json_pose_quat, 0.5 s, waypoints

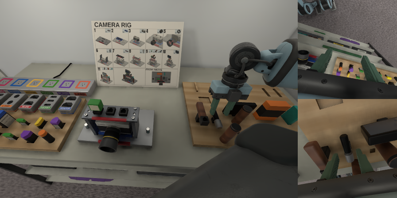R 345 -410 80, -18 11 -98, -51 -86 0, 42. L 367 271 270, 0 0 -100, 42 91 0, 70. Base. Head -27 47. Camera 201 -36 463, 61 -31 -73, -45 -89 0
{"right": {"position": [0.345, -0.410, 0.080], "rotation": [0.030, -0.959, 0.261, 0.103], "gripper": 0.042}, "left": {"position": [0.367, 0.271, 0.270], "rotation": [0.001, -0.217, -0.976, -0.001], "gripper": 0.070}, "base": [0.000, 0.000, 0.000], "head": [-0.465, 0.812]}

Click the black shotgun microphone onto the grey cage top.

{"right": {"position": [0.346, -0.410, 0.041], "rotation": [0.037, -0.960, 0.261, 0.098]}, "left": {"position": [0.367, 0.272, 0.270]}}
